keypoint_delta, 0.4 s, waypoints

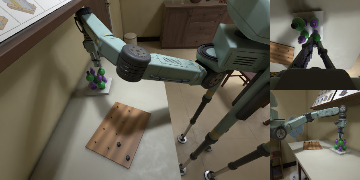R -232 414 623, 0 100 0, 11 0 99, 13. Base. Camera 583, -3 72 69, 100 4 0

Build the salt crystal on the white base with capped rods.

R500516500501500507499500493 B500500500
